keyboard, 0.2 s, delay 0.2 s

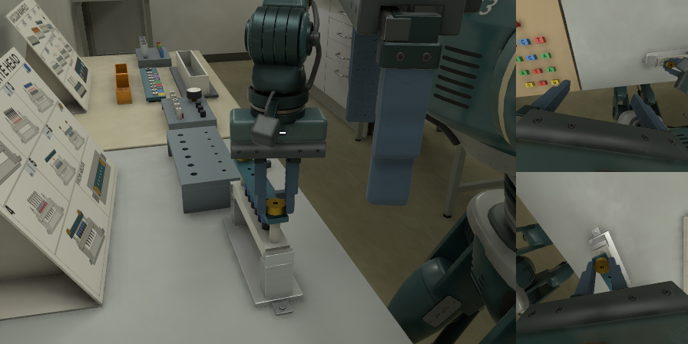R 23 313 527, 0 100 0, -100 0 -5, 24. L 72 117 278, 0 100 0, 7 0 100, 110. Base. Camera 458, 0 46 89, 100 0 0

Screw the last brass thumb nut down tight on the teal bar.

R> z15
